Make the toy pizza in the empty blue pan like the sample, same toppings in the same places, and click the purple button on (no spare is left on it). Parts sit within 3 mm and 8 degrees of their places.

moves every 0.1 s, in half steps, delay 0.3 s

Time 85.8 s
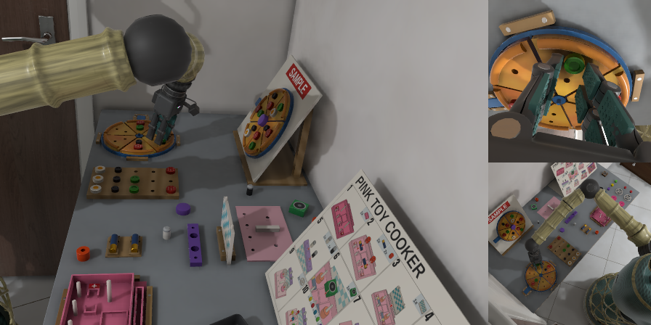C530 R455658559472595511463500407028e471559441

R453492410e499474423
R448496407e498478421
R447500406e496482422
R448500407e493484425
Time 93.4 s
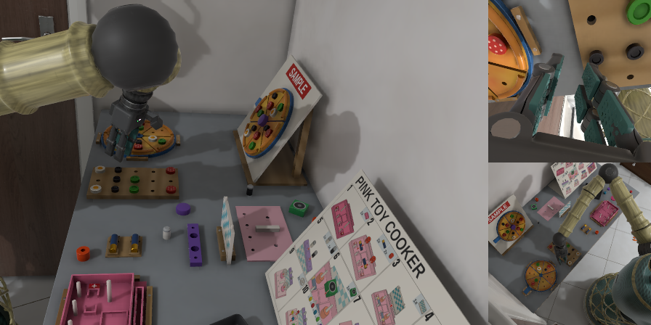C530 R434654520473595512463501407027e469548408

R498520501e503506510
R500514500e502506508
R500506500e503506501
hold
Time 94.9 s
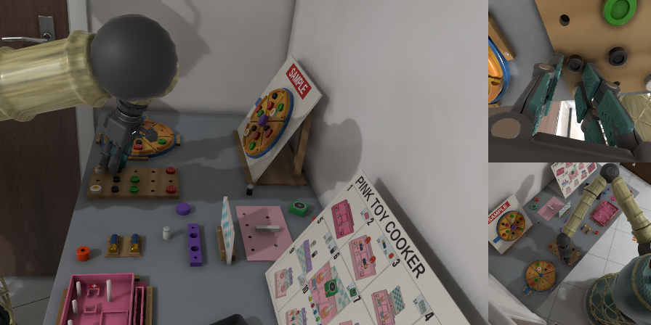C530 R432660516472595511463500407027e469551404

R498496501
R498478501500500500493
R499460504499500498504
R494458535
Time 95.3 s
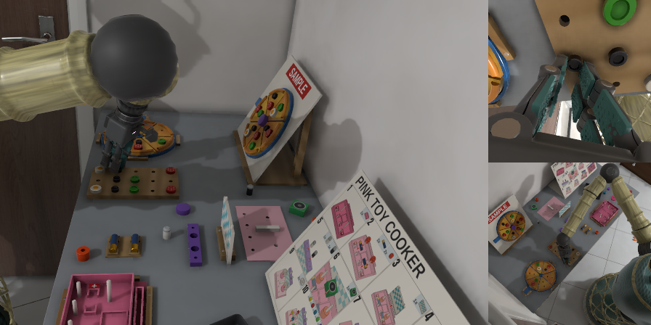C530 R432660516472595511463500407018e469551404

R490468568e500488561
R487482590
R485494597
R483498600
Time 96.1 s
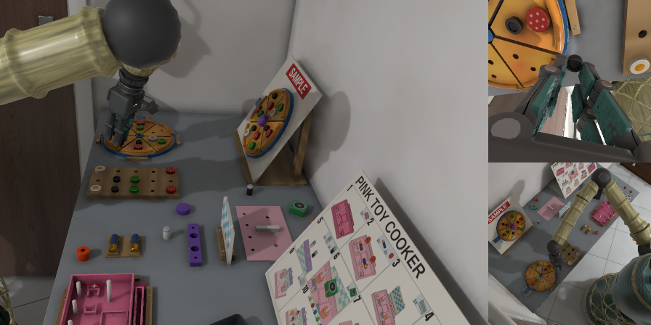C530 R429650539473596510463499407018e467545426

R486508582e489518573
R491508564
R495508544
R498504521
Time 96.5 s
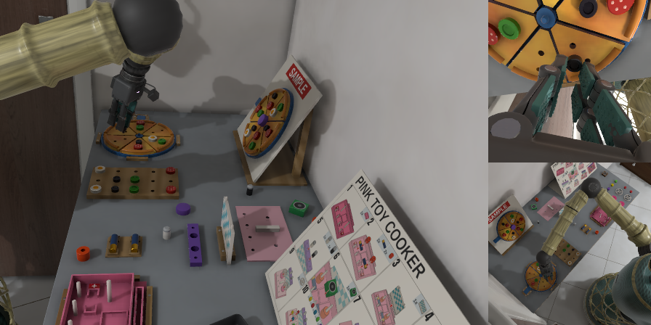C530 R426651561473596510463499407018e465548447

hold
hold
hold
hold
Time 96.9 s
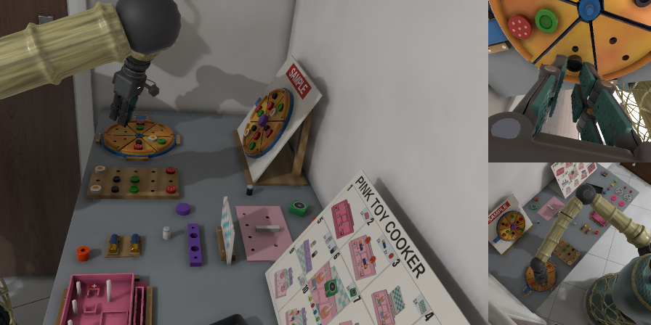C530 R424652571473596511463500407018e464551457

R498500501
R500504500
R504514499
R504518499
R502516499
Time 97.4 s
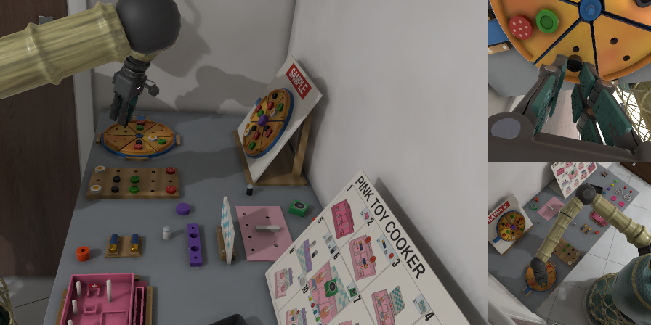C530 R424652571473596511463500407018e464550457

R500512500
R498512501
R498512501
R500512500
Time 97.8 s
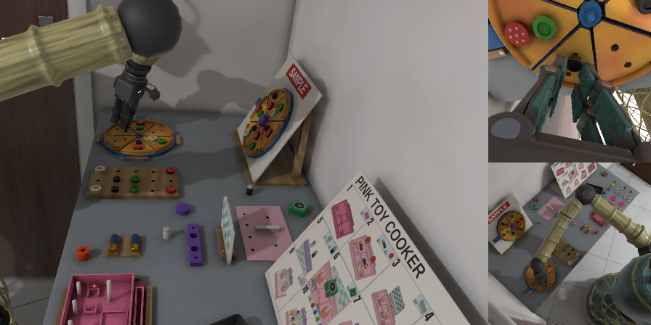C530 R425656571473596511463500407018e464552457

hold
R500502500
hold
hold
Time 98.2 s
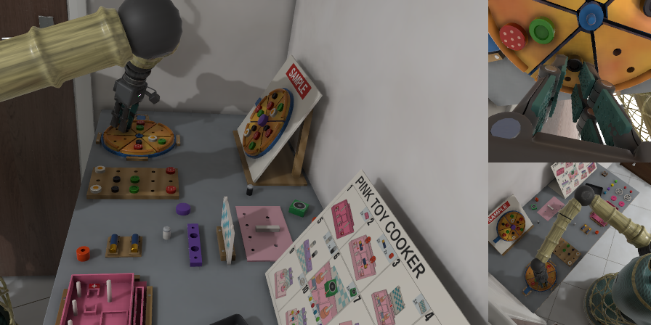C530 R425658571473596511463500407018e464553458

R500498500500500500510
R500498500500500500505
hold
hold
hold
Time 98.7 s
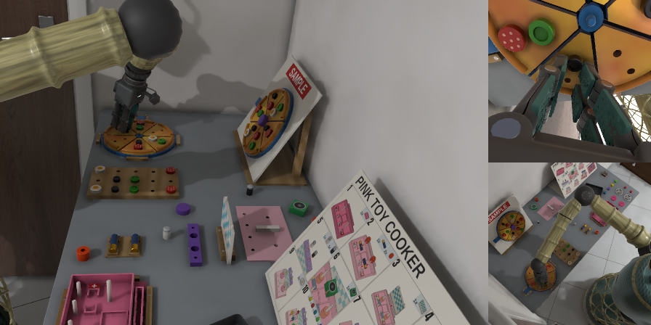C530 R425659571473596511463500407022e464553458

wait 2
R499482496
R498466486500500500512e503486476
R496468455
R495484426
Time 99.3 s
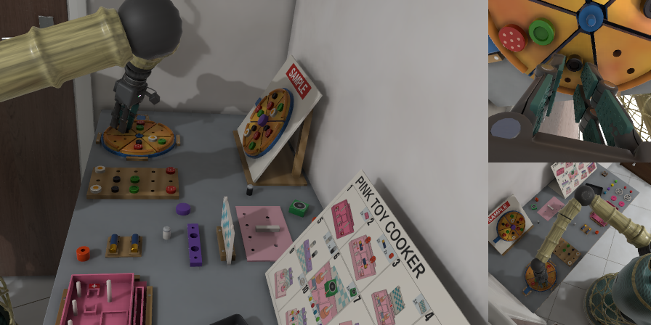C530 R425658571473596511463500407023e464553458

R495492411
R493496406e511486417
R493498404
R493500404
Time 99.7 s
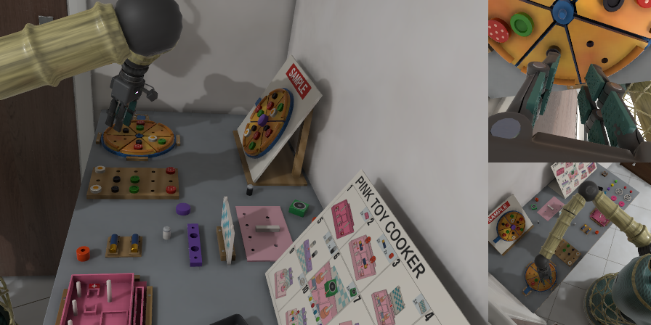C530 R424653562473596511463501407035e465548448

R493500404
R493502404e503496411
R494506408
R496510413
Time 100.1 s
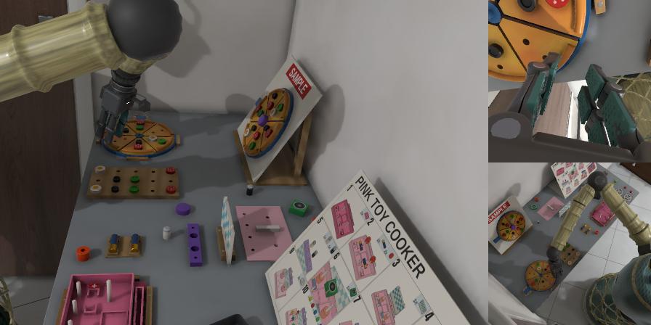C530 R423652541473596512463501407035e467545430

R495512432
R496514453
R498520475
R500522494e508518499
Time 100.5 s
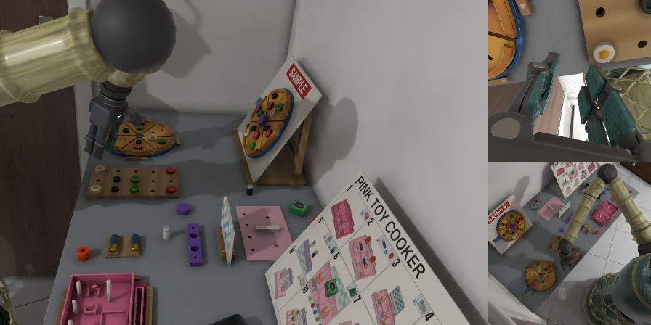C530 R421654520473596512462501407035e467543411

R500520500e508516506
R500514500
R498506501
hold
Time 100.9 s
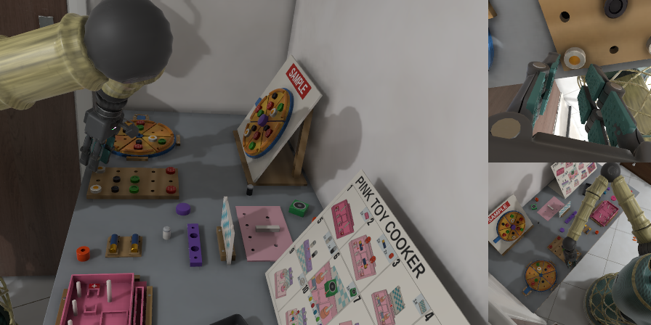C530 R421658514473596511463500407035e467546406

hold
R500500500500500500485
hold
hold
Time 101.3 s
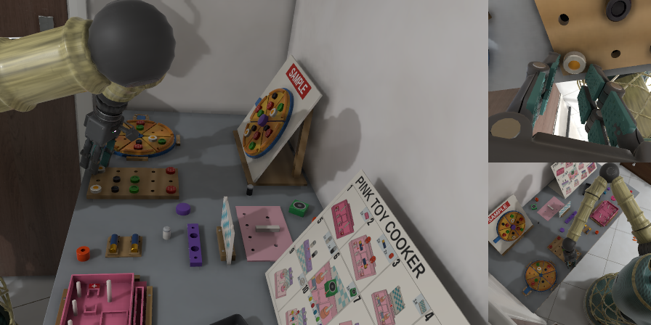C530 R421660514473596511463500407035e468546407

hold
R501496502
R501478502500500500494
R499460509
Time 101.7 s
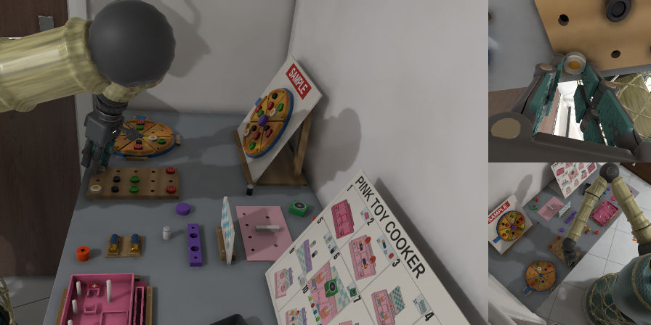C530 R421660514473596511463500407025e468546407

R496458539
R493468578e500490567
R492484601
R493496605
